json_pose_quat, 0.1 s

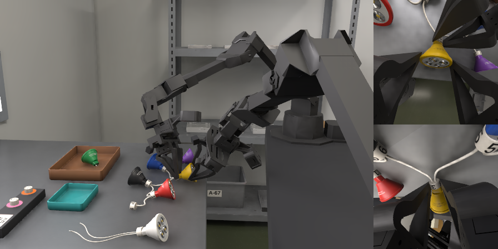R 400 -83 22, -45 27 -85, -7 -96 -27, 16. L 358 -83 32, 57 -15 -81, 11 -96 26, 48. Camera 214 706 355, 20 -95 -24, -98 -21 1
{"right": {"position": [0.400, -0.083, 0.022], "rotation": [0.141, -0.962, 0.001, 0.232], "gripper": 0.016}, "left": {"position": [0.358, -0.083, 0.032], "rotation": [0.108, 0.946, 0.091, 0.291], "gripper": 0.048}}

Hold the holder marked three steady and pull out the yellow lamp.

{"right": {"position": [0.398, -0.080, 0.022], "rotation": [0.143, -0.962, 0.000, 0.233], "gripper": 0.006}, "left": {"position": [0.356, -0.081, 0.032], "rotation": [0.105, 0.946, 0.090, 0.293], "gripper": 0.038}}
